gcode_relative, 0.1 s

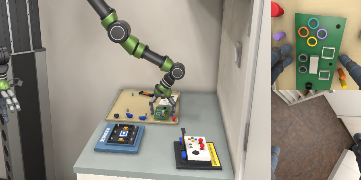R 310 -221 1003, 58 0 -82, 82 0 58, 126, tips 0 -75 146, 12 74 147, -12 74 147. L 412 516 850, 0 1 -100, -74 -67 -1, 84, tips 0 51 146, 12 -50 147, -12 -49 147. Base. Camera 1600 -653 1534, -73 61 -32, 64 77 0

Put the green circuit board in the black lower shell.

T2 G91 G1 X0.0 Y0.0 Z0.0 A0.0 B0.0 C0.0 S76.6
T2 M100 (thumb) 0.0 -2.6 0.2
T2 M100 (index) 0.0 2.2 0.0
T2 M100 (middle) 0.0 3.0 0.5
